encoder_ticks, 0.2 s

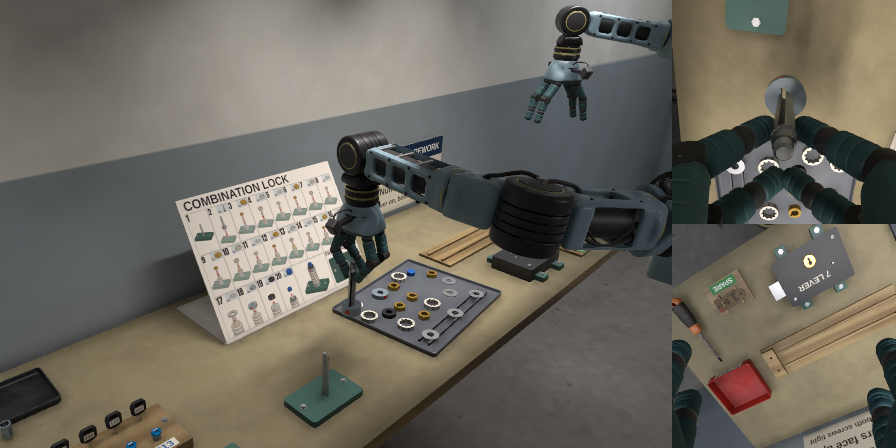R joints 146 33 -124 82 133 -99 -26, 471 -198 379, 0 0 -100, 45 90 0, 112, tips 19 -66 131, 19 66 131, -19 66 131, -19 -66 131. L joints 121 73 -118 80 -81 93 13, 472 493 187, 0 -1 -100, 99 14 0, 8, tips 19 12 130, 19 -12 130, -19 -6 128, -19 6 128. Torso joints 657. Base. Camera -143 1153 660, 66 -64 -39, -69 -72 2
3704,2423,632,2978,3563,927,1755,112,19,-66,131,19,66,131,-19,66,131,-19,-66,131,3427,2882,704,2959,1121,3110,2196,8,19,12,130,19,-12,130,-19,-6,128,-19,6,128,657,0,0,2048

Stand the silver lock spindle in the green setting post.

3704,2423,632,2978,3563,926,1755,112,19,-66,131,19,66,131,-19,66,131,-19,-66,131,3443,2902,704,2870,1102,3139,2408,0,19,3,126,19,4,123,-19,3,124,-19,-3,124,657,0,0,2048
